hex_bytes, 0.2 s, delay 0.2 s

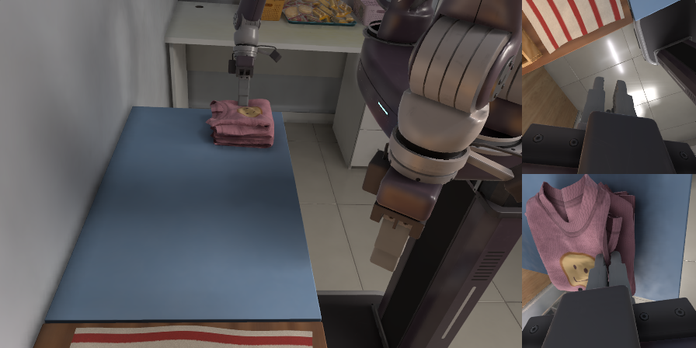R -11 544 1052, 1 87 -49, -1 49 87, 7. L 172 341 318, 0 100 0, 52 0 85, 15. Base. Camera 1391, 4 60 80, 100 -7 0

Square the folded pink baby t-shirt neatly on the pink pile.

8008077FC800800800EF48018047FE800800800D72800800800
